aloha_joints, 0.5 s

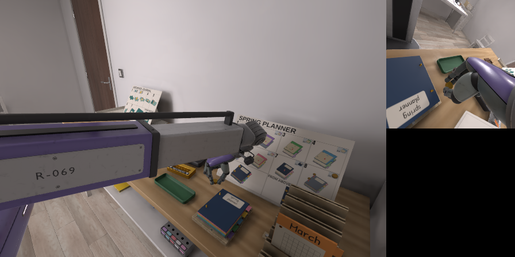R joints -5 81 237 27 -108 -134, 661 122 81, 0 1 -100, -77 64 1, 11, tips 15 33 121, 24 58 122, 6 61 123, -8 29 64, -17 31 56. Torso joints 693. Base. Camera 321 -305 517, 46 80 -38, 87 -49 1
[-0.083, 1.414, 0.237, 0.471, -1.878, -2.333, 0.12, 0.015, 0.033, 0.121, 0.024, 0.058, 0.122, 0.006, 0.061, 0.123, -0.008, 0.029, 0.064, -0.017, 0.031, 0.056, 0.693, 0.000, 0.000, 0.000]

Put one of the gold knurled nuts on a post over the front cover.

[-0.066, 1.406, 0.252, 0.425, -1.905, -2.398, 0.00, 0.014, 0.045, 0.117, 0.023, 0.053, 0.120, 0.006, 0.051, 0.119, -0.008, 0.029, 0.062, -0.016, 0.031, 0.057, 0.693, 0.000, 0.000, 0.000]
